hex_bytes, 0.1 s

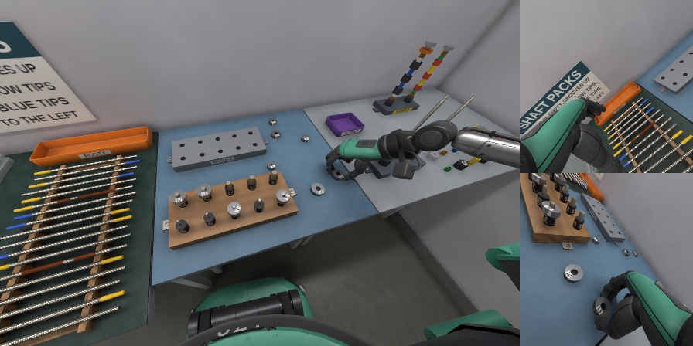R 249 407 302, 0 100 0, -79 0 62, 30, tips 15 23 124, 24 68 125, 7 68 125, -10 40 63, -21 39 57. L -438 175 167, 0 100 0, 18 0 -98, 96, tips 15 12 123, 21 -106 124, 4 -106 125, -13 -107 122, -28 -104 102. Camera 422, 3 81 59, 100 -4 0

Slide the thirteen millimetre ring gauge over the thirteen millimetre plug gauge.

8018027A6800800800D948008008008008008008008008008017FB7F18008008007FF800800800800800000800800800800800800800800800800800800800800800
